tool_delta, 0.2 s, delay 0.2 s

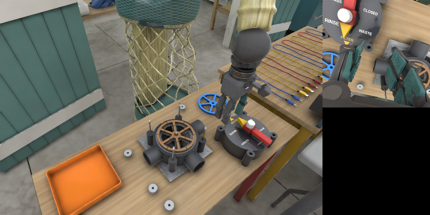R 219 465 441, 1 100 -1, -81 0 -59, 52. Camera 645, 0 71 70, 100 0 0

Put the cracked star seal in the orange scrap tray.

R450584511500500500500
